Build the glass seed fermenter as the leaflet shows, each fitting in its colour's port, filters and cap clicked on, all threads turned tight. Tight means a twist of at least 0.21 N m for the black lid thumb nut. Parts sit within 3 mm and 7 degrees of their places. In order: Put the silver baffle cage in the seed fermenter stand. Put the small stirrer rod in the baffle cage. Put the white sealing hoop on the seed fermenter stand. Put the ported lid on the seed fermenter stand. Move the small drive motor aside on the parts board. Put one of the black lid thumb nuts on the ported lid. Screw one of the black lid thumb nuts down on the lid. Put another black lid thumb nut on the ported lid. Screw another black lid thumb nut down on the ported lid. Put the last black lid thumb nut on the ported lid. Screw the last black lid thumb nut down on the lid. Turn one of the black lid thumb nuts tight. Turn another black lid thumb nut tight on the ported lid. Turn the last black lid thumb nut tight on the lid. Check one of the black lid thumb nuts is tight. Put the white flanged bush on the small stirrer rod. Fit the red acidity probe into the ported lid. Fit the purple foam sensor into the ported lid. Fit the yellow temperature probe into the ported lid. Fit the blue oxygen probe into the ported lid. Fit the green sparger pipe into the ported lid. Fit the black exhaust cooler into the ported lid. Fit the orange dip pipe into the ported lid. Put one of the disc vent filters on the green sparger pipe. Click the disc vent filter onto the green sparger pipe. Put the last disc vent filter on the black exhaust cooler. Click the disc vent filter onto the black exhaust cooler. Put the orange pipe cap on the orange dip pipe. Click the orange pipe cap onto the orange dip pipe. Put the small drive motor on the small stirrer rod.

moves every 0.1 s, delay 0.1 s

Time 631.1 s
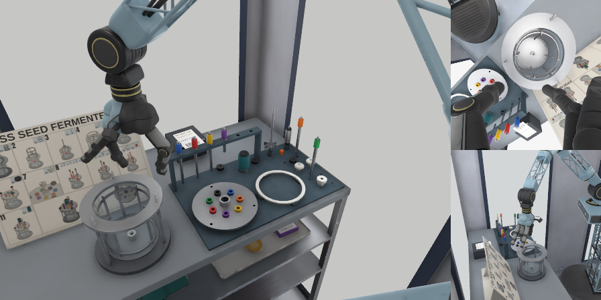C535 R447611398497600501403497525074t500445676i530623658m500542678r470625657e537476361

R546492539t500511500m500488500
R545492538t500512500m500488500
R544492539500500501500t500512500m500495500
R545492539t500512500m500495500
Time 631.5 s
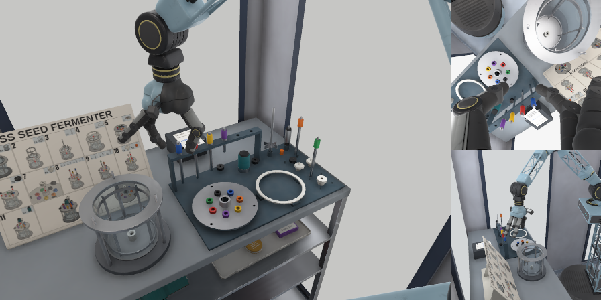C535 R468607416497600501403497526046t500457676i530623658m500527678r470625657e553475364

R545493539t500512500e531504506
R544492538501501500500t500512500e529505507
R544493538t500504499i500501499m500493498r500499501
R545492539t500501500i500502498m500499500r500499500
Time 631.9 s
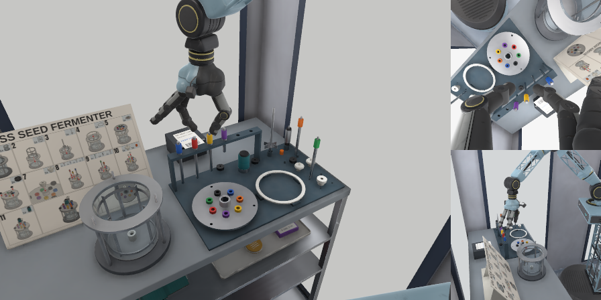C535 R483604430496600501404496526032t500468676i530623658m500524678r470625657e562476366

R545492539500500501500t500502500m500501500r500499500
R545492539t500505499i500502498m500497499r500499500
R545492538t500512497i500498501m500485495r500497503
R544492538501501500500t500502500i500502498m500502501r500501500
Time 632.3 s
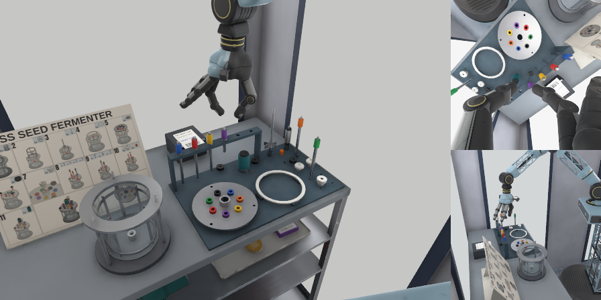C535 R504601448495600501404495526025t500473676i530622659m500521677r470623657e575480369

R544492539t500500501i500505496
R545493539i500505496m500510503e521516509
R546493539i500505496r500501499
R545494538500500501500
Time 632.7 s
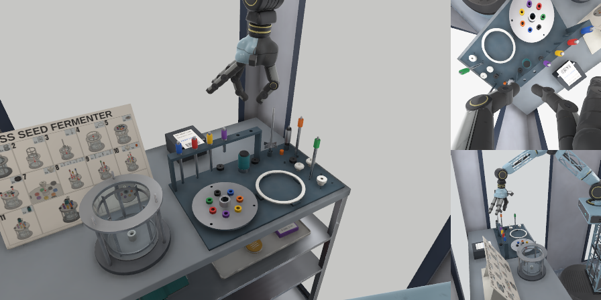C535 R522597464494600501404494527025t500475676i530624658m500523678r470624657e583487373

R542497537
R536507532
R522523522
R509532511
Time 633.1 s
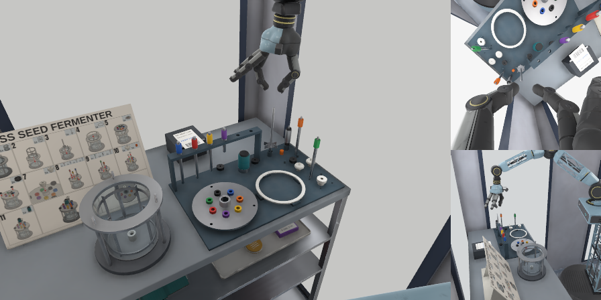C535 R537597477493600501404493527026t500474676i530623658m500523678r470625657e587493377

R500529503
R498519500
R499512499
R500508500501500500500
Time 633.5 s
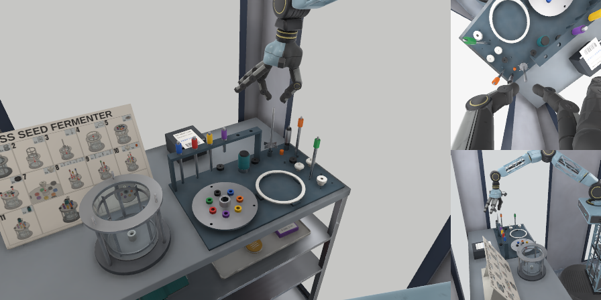C535 R539608480493600501404493527026t500474676i530623658m500523678r470625657e587499381

R500505500
hold
hold
hold
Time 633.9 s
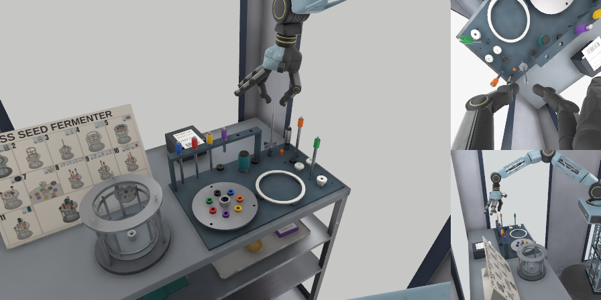C535 R539610480493600502404493527026t500474676i530623658m500523678r470625657e587500381

R500500500
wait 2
R500509499
R500518499e503509505
R499521499e503510505
R499515500e502508504
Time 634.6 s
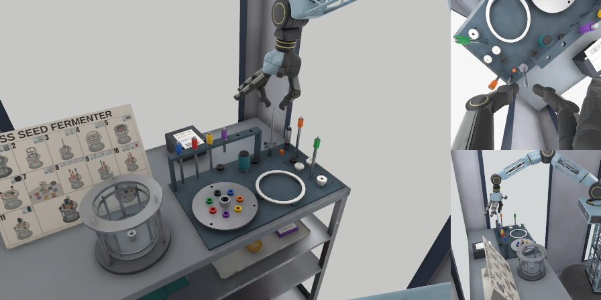C535 R539616480493600501404493527026t500474676i530623658m500523678r470625657e588502382

R500509500
R500506500
R500504500
R500503500
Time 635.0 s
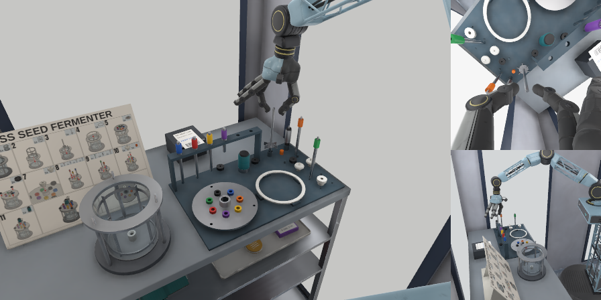C535 R538619480493600502404493527026t500474676i530623658m500523678r470625657e588504383

hold
hold
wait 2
Rt500504500m500496500
Rt500505500m500495500
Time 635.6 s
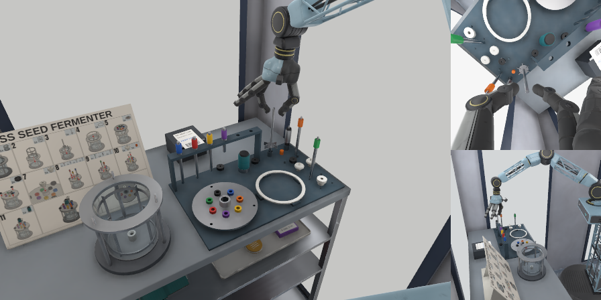C535 R538619480493600502404493527025t500475676i530623658m500523678r470625657e588504383

Rt500506500m500495500
Rt500505500m500495500
Rt500505500m500495500
Rt500505500m500495500
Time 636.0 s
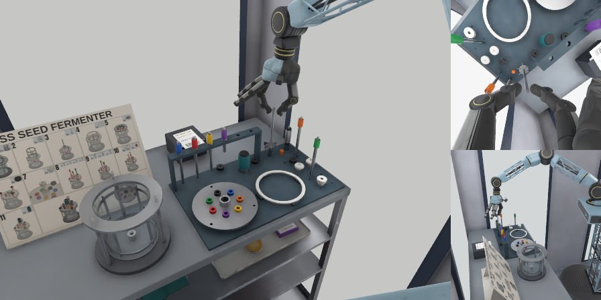C535 R538619480493600502404493527014t500480676i530623658m500518678r470625657e588504383

Rt500505500m500495500
Rt500505500m500494500
Rt500505500m500494500
Rt500502499i500501499m500496498r500499501
Rt500505497i500499501m500491495r500495504
Rt500509496i500495504m500486493r500493506
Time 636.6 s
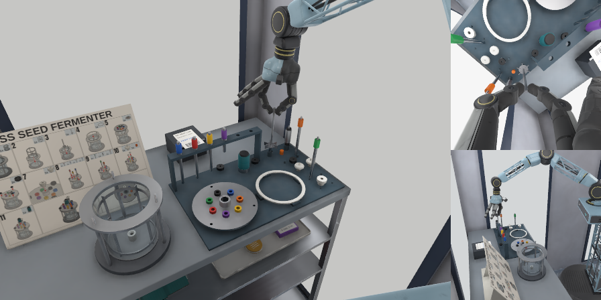C535 R538619480493600502404493527004t500485677i530623659m500513679r470625657e588504383

R500498500t500510495i500491507m500486493r500493506
R499496500t500510496i500491507m500486494r500492506
R499491500i500492506r500492506
R500486500i500492505r500492506
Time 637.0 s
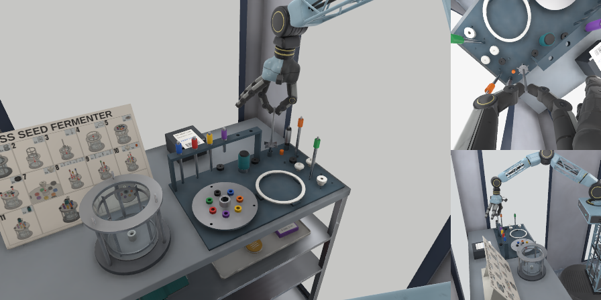C535 R538619480493600502404493527002t500486676i530614666m500512678r470616664e588504383

R501479500i500492505r500492505
R501473500i500492505r500492505
R500465500i500492505r500492505
R499459499i500493504r500492505
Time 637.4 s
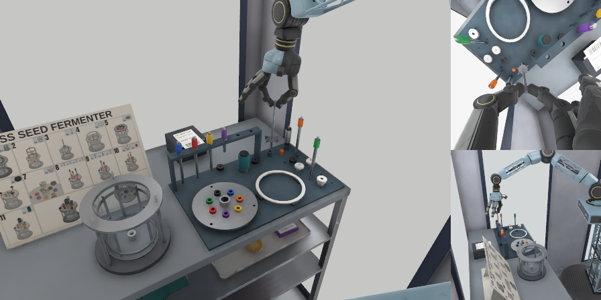C535 R538611480493600502404493527002t500486676i530606671m500512678r470607670e588500381

R497454497r500492504
R494452494
R489453491e496479487
R484457487i500498501r500497501e495480486
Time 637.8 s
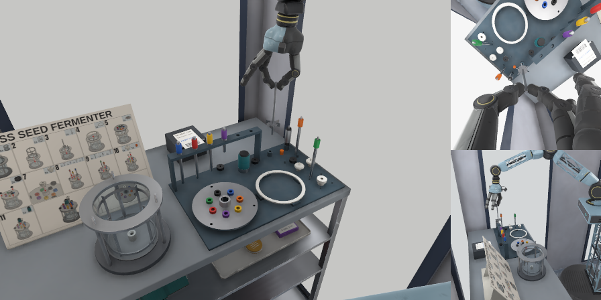C535 R537591478493600502404493527002t500486676i530600675m500512678r470597675e586490375

R479464482e493479485
R473469476e491478484
R468476471
R464483468
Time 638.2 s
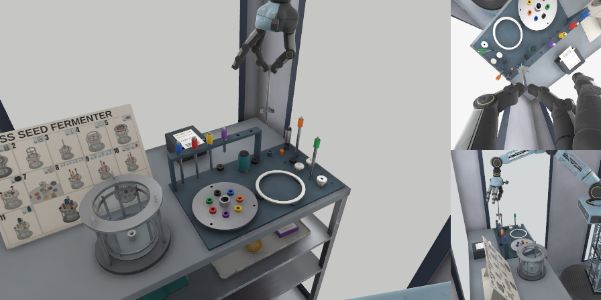C535 R529578472493600502404493527002t500486676i530598675m500512678r470595676e584483370

R460489465
R458494463
R457497461
R458498462
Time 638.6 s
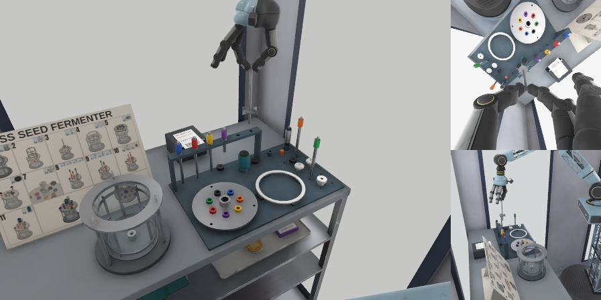C535 R511573456493600502404493527002t500486676i530598675m500512678r470595676e577472361

R457497462e485487488
R457497462
R457498461
R457498462
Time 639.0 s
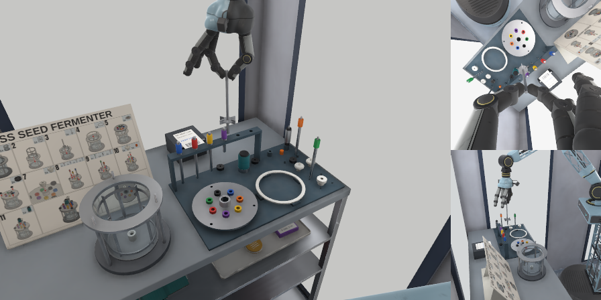C535 R494573440494600502404493527002t500486676i530598675m500512678r470595676e570467356

R457497462
R458497462
R458498462e482493491
R457498462e481495493
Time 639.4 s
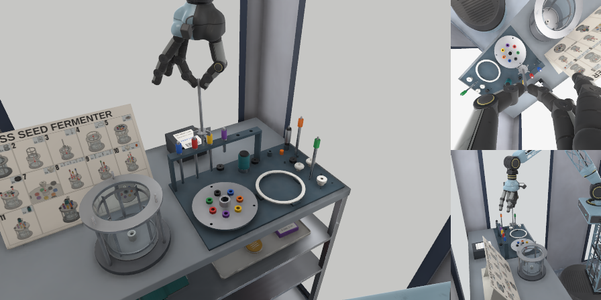C535 R479572426494600502404493527002t500486676i530598675m500512678r470595676e564464352

R457498462e480496493
R457497461e479496492
R458498461
R458499462
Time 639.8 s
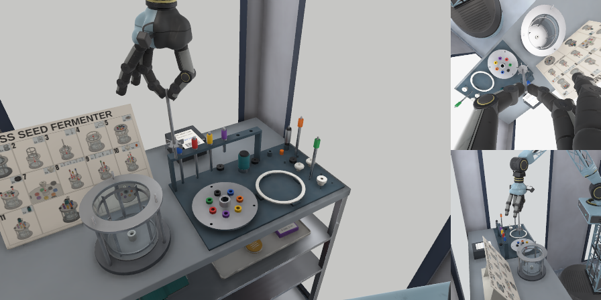C535 R459571408493600502404493527002t500486676i530598675m500512678r470595676e553461348

R460501464
R462505466
R467510471
R472516475
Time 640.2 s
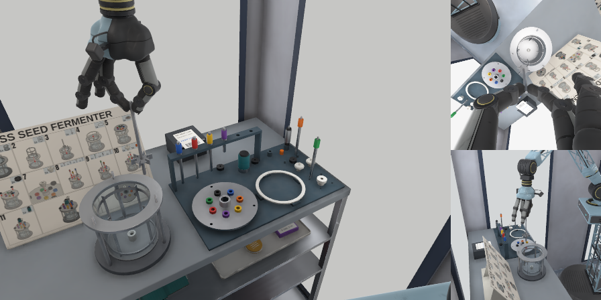C535 R443573394494600502404493527002t500486676i530598675m500512678r470595676e543462346

R478520480
R483523484
R489524490e489509509
R494524493e492509510
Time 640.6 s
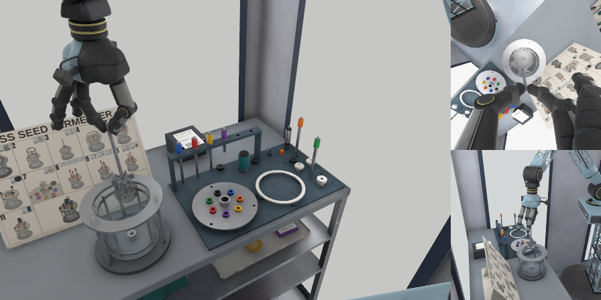C535 R435580387493600502404493527002t500486676i530598675m500512678r470595676e538464347

R498522497
R499518499
R500513499
R501508500
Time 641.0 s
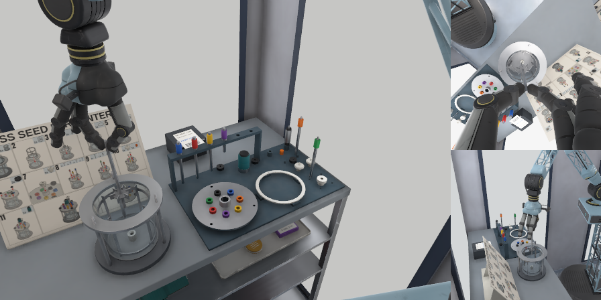C535 R433590385493600502404493527002t500486676i530598675m500512678r470595676e535467351

R501504500
hold
hold
hold
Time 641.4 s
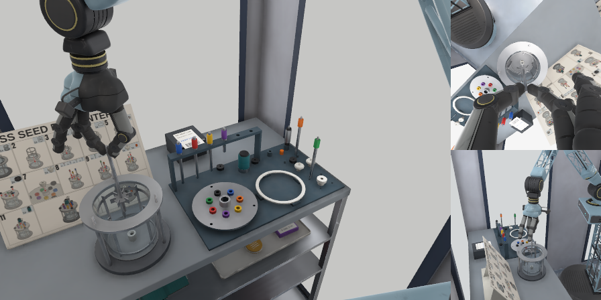C535 R434592385493600502404493527002t500486676i530598675m500512678r470595676e534468351

hold
hold
R500505500
R500512500
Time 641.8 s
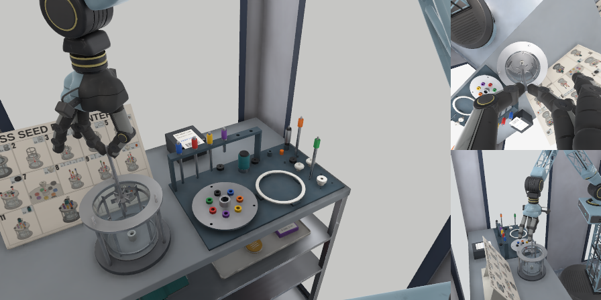C535 R433592385493600502404493527002t500486676i530598675m500512678r470595676e534468351

R500517500
R500519501
R500519500
R500520500
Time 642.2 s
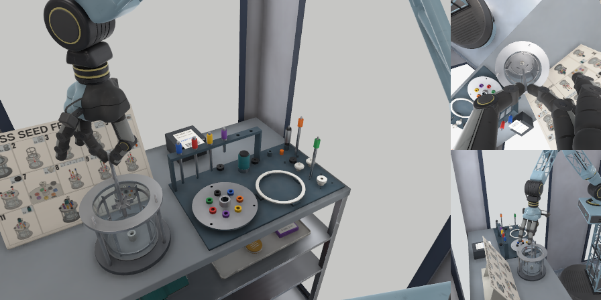C535 R433599385493600502404493527002t500486676i530598675m500512678r470595676e532471354

R500519500
R500519500
R501517500
R501514499
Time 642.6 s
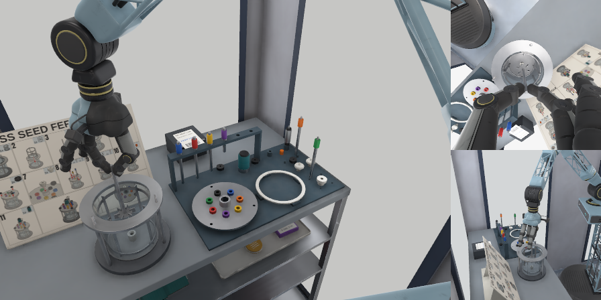C535 R433606385493600502404493527002t500486676i530598675m500512678r470595676e530473355

R500509499
R500507499
R501506500
R501507500e500505505
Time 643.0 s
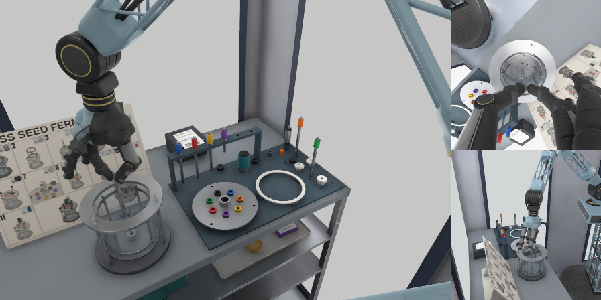C535 R433611385493600502404493527002t500486676i530598675m500512678r470595676e528475357

R501507500
R501507500
R501507500
R501508499
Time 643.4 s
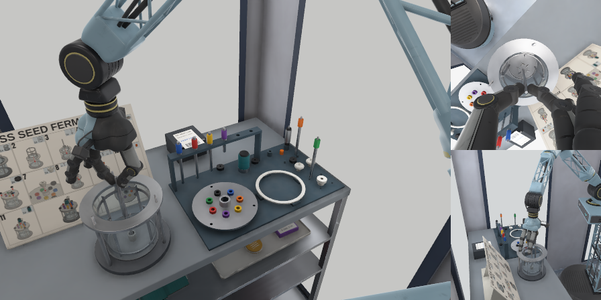C535 R434614385493600502404493527002t500486676i530598675m500512678r470595676e528477358

R502508500
R502506500
R501503500
R500502499
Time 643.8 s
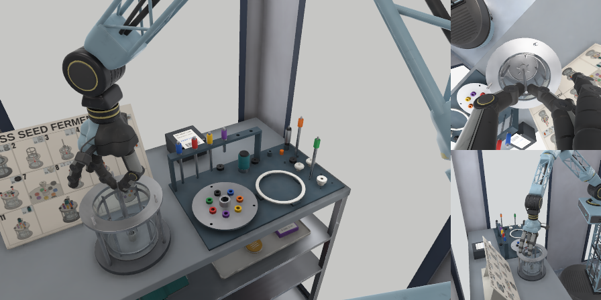C535 R434617385493600502404493527002t500486676i530598675m500512678r470595676e527478359

hold
hold
R501499500
hold
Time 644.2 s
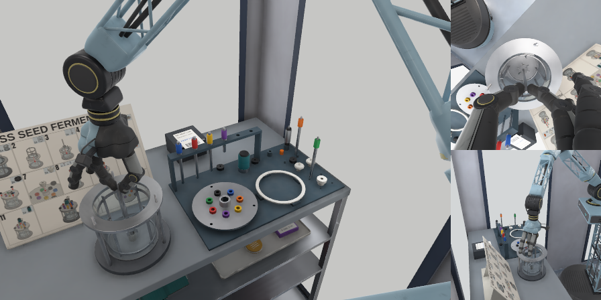C535 R434618385493600502404493527002t500486676i530598675m500512678r470595676e527478359

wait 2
Rt500505498m500493497
Rt500499500m500499500
Rm500501500
Rt500499500
Rt500499500m500501500
hold
Rt500495500i500502499m500505500r500502499
Rt500494500i500514492m500506500r500515492
Rt500495500i500516490m500505500r500520489
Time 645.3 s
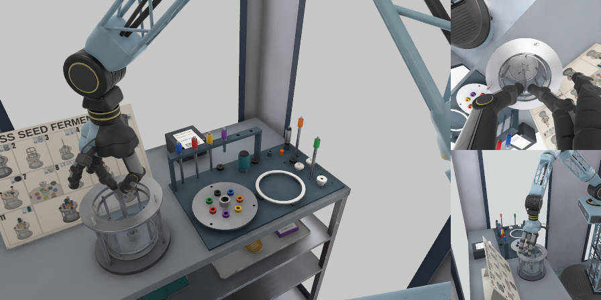C535 R434617385493600502404493527008t500483676i530598675m500515678r470595676e527478359

Ri500515490r500520488
Ri500512491r500516489
Ri500512491r500510492
Rr500507494
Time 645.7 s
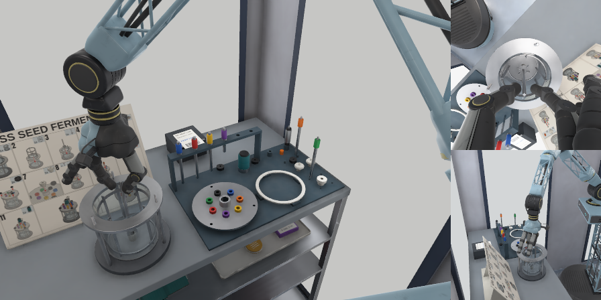C535 R434617385493600502404493527017t500479676i530615665m500519678r470617663e527478359

Ri500506495
Rr500502498
hold
Rr500501499
R500492500t500497500m500503500
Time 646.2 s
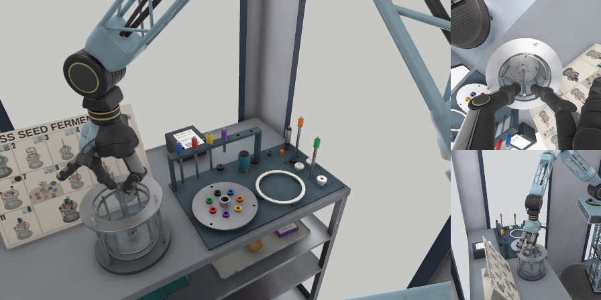C535 R434617385493600502404493527018t500478676i530625657m500519678r470624657e527478359

R500477500t500493500m500507500
R507469503t500490500m500510500
R519472508500501499500t500489500m500511500
R532487515t500488500m500512500
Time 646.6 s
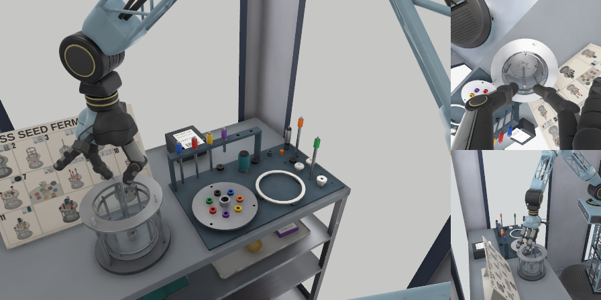C535 R436609386493600502404493527031t500472676i530625657m500527678r470625657e530474357

R541502519499501499500t500489500m500510500
R548513521499501499500e528499508
R549517522t500496500e528501509
R549517523500501499500e527502509
